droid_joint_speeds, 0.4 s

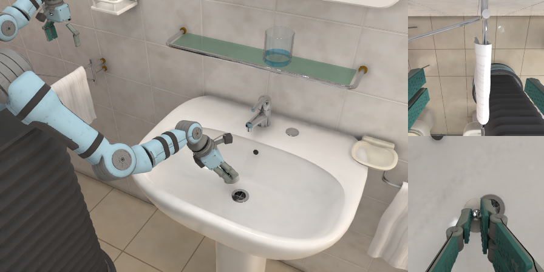R joints 10 38 70 19 -58 -141, 420 -548 779, 37 -37 -85, -71 -71 0, 11. L joints 69 0 46 0 -115 0, 552 212 1005, 0 0 -100, 0 -100 0, 120. Torso joints 374. Camera -358 -921 1643, 66 39 -64, 49 -87 -3

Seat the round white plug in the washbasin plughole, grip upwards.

[-0.01, 0.00, -0.01, 0.00, 0.02, 0.00, 0.94, 0.00, 0.00, 0.00, 0.00, 0.00, 0.00, 0.00, 0.000]
